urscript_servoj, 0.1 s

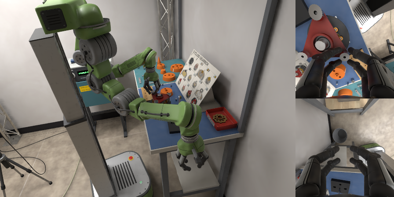R joints 64 -16 73 52 136 133 -98, 286 -576 131, 10 -2 -99, -97 24 -10, 25, tips 18 -20 146, 18 21 147, -18 21 147, -18 -20 147. L joints -32 -24 59 81 112 157 99, 376 14 119, 0 0 -100, -70 71 0, 14, tips 19 15 146, 18 -15 147, -18 -15 147, -18 15 147. Torso joints 774. Base. Camera 9 -951 759, 27 79 -56, 92 -38 -11
servoj([1.1213, -0.2851, 1.2791, 0.9062, 2.3670, 2.3292, -1.7141]) # right
rq_move(205) # right
set_thumb([0.018, -0.020, 0.146]) # right
set_index([0.018, 0.021, 0.147]) # right
set_middle([-0.018, 0.021, 0.147]) # right
set_ring([-0.018, -0.020, 0.147]) # right
servoj([-0.5560, -0.4171, 1.0219, 1.4205, 1.9551, 2.7402, 1.7233]) # left
rq_move(227) # left
set_thumb([0.019, 0.015, 0.146]) # left
set_index([0.018, -0.015, 0.147]) # left
set_middle([-0.018, -0.015, 0.147]) # left
set_ring([-0.018, 0.015, 0.147]) # left
set_torso([0.774])
set_base([0.000, 0.000, 0.0000])

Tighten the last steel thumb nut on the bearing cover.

servoj([1.1215, -0.2867, 1.2802, 0.9067, 2.3665, 2.3298, -1.7147]) # right
servoj([-0.5533, -0.3551, 0.9035, 1.5162, 1.8506, 2.8606, 2.1362]) # left
